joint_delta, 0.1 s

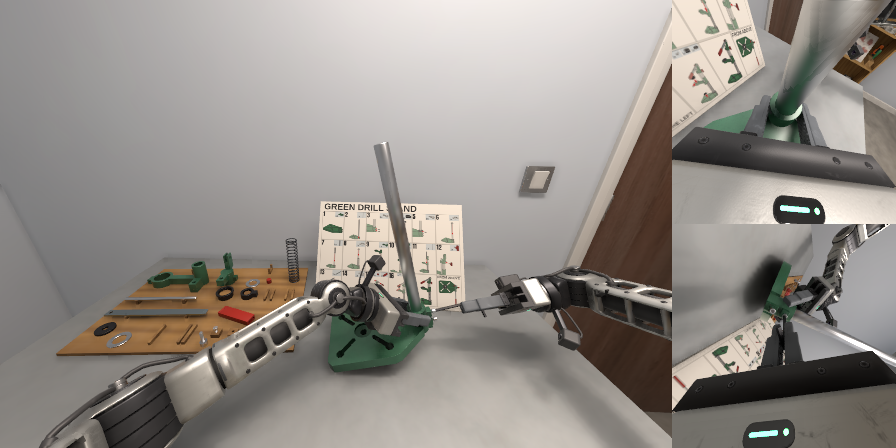R joints 80 67 -99 66 -9 79 125, 486 -314 118, 13 95 -27, -60 30 74, 4. L joints 59 1 -65 71 -95 38 -30, 502 -214 94, 15 -91 -39, -97 -20 9, 38. Torso joints 357. Base. Head -5 21. Camera 133 -8 450, 93 -8 -36, -8 -100 0

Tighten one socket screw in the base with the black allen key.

R523502468508513495743496 L500502500505499498501463 B500500500 E500500
